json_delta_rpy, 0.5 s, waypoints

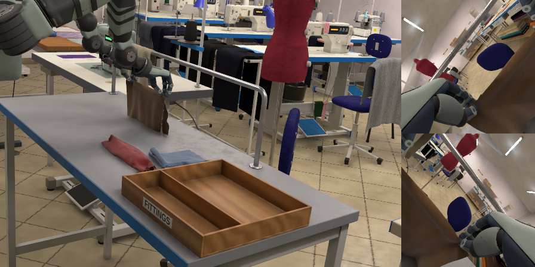R 583 -100 964, 34 1 -94, 94 1 34, 0, tips 12 36 104, 17 46 106, 3 45 104, -10 40 102. L 583 102 963, 34 -1 -94, -94 2 -34, 0, tips 13 -36 102, 17 -47 104, 4 -46 104, -11 -44 102. Base. Camera -321 -1483 1354, 59 75 -30, 80 -59 9

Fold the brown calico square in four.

{"right": {"position": {"x": -36.3, "y": 0.0, "z": -32.3}, "rotation": {"roll": -0.4, "pitch": 1.1, "yaw": 0.1}, "thumb": {"thumb_x": 1.7, "thumb_y": 7.8, "thumb_z": -3.1}, "index": {"index_x": -0.1, "index_y": -6.7, "index_z": -2.4}, "middle": {"middle_x": 0.2, "middle_y": -1.4, "middle_z": -0.6}, "ring": {"ring_x": 0.0, "ring_y": 0.4, "ring_z": 0.0}}, "left": {"position": {"x": -37.4, "y": 0.3, "z": -30.8}, "rotation": {"roll": -0.3, "pitch": 1.0, "yaw": -0.1}, "thumb": {"thumb_x": 0.4, "thumb_y": -4.7, "thumb_z": -1.9}, "index": {"index_x": -0.3, "index_y": 3.0, "index_z": -1.5}, "middle": {"middle_x": 0.1, "middle_y": 1.0, "middle_z": -0.5}, "ring": {"ring_x": 0.0, "ring_y": -0.5, "ring_z": 0.0}}, "base": {"forward": 0.0, "left": -0.3, "turn_left": 0.0}}
